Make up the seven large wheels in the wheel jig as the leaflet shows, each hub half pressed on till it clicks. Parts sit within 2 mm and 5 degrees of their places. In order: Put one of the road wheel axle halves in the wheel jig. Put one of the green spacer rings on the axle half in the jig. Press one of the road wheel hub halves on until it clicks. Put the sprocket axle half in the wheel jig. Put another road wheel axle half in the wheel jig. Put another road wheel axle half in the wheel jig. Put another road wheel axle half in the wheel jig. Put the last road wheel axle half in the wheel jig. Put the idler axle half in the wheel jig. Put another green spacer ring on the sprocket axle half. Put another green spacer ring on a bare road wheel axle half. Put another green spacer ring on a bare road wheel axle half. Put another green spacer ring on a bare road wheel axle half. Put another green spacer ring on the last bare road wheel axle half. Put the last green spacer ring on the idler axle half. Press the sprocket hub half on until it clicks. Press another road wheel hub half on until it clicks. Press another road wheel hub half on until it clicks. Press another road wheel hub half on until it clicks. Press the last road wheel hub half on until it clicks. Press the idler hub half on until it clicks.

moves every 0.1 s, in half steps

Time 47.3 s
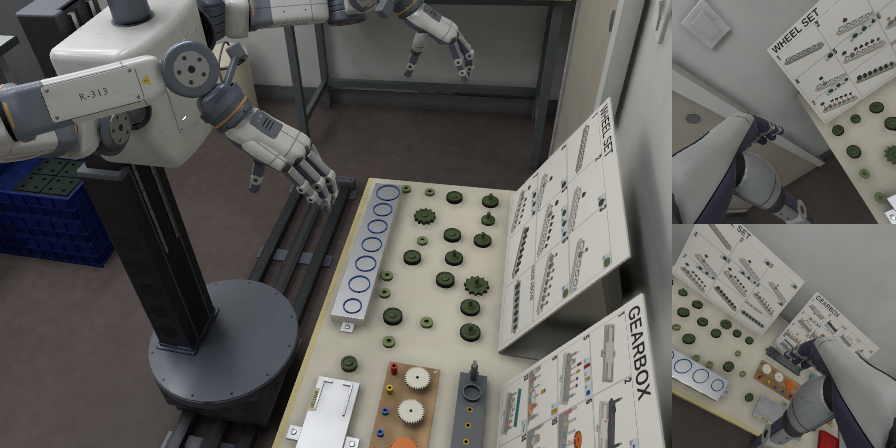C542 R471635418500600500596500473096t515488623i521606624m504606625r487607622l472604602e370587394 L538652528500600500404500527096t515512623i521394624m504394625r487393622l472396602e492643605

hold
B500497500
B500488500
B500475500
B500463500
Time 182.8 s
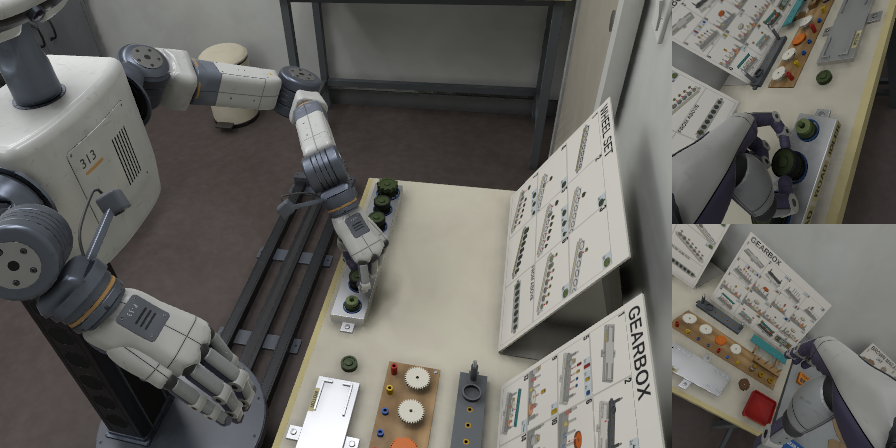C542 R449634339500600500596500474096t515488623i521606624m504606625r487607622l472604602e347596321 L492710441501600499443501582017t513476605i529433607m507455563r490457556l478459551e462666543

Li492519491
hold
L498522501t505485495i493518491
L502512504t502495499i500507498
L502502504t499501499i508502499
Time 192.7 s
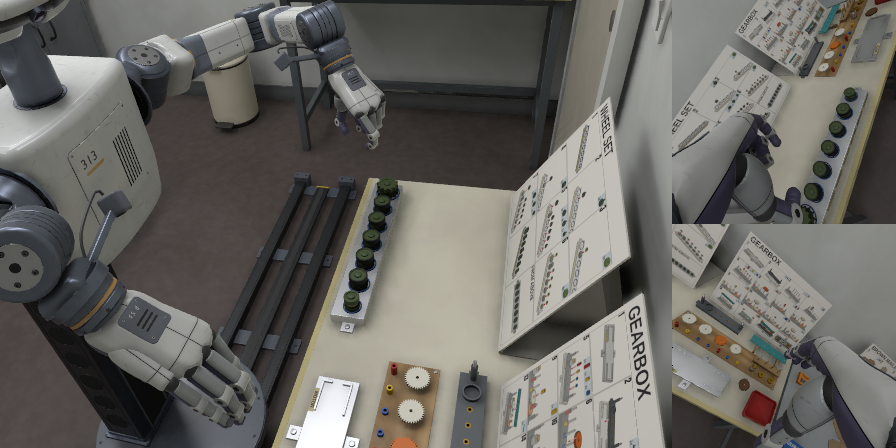C542 R450635338500600500596500474096t515488623i521606624m504606625r487607622l472604602e347596321 L495661489500600500440500580037t515489612i515418613m507456574r490460566l478461559e442639576

L508466563500508500500
L505476542
L503488521
hold
hold
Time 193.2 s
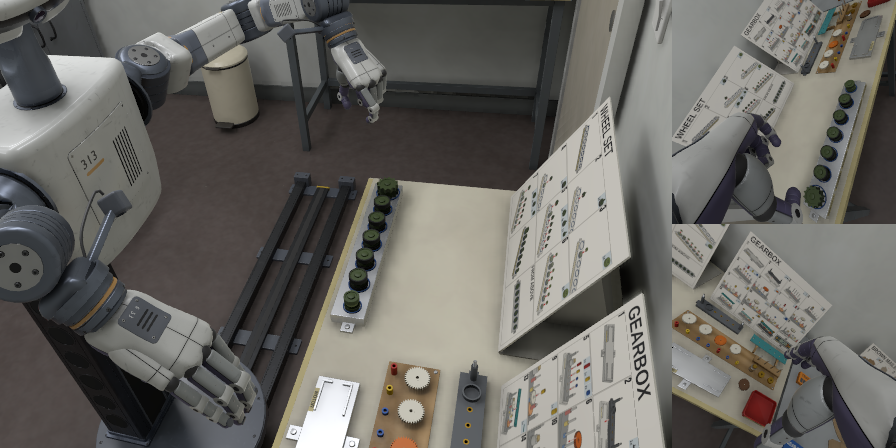C542 R450635338500600500596500474096t515488623i521606624m504606625r487607622l472604602e347596321 L496655499500600500443500582037t515489612i515418613m507456574r490460566l478461559e436636579

L500500500
hold
hold
hold
hold
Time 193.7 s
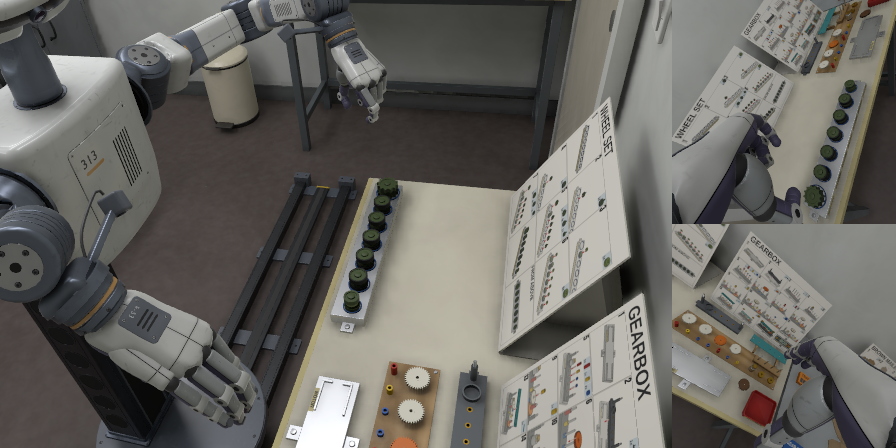C542 R450635338500600500596500474096t515488623i521606624m504606625r487607622l472604602e347596321 L496655499500600500443500582037t515489612i515418613m507456574r490460566l478461559e436636579

hold
hold
hold
hold
hold
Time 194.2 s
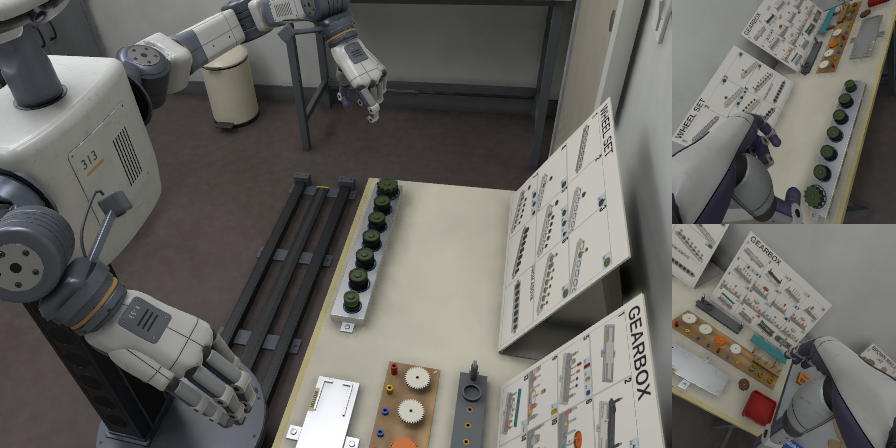C542 R450635338500600500596500474096t515488623i521606624m504606625r487607622l472604602e347596321 L496655499500600500443500582037t515489612i515418613m507456574r490460566l478461559e436636579

done
